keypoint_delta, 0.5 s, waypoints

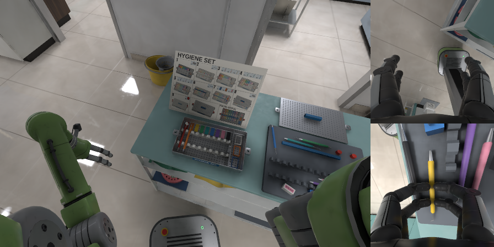R 626 760 104, -3 100 -9, 33 10 94, 5, tips 18 -10 130, 18 10 131, -18 10 130, -18 -10 131. L -368 651 246, 0 100 0, 100 0 10, 126, tips 18 74 147, 18 -74 147, -18 -74 147, -18 74 147. Base. Head -6 57. Camera 1639, 0 84 54, 100 0 0

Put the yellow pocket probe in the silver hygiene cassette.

R482448521502501506499500497t500504498i500493496m500493496r500507495 L499500500501500500501501500 B500500500
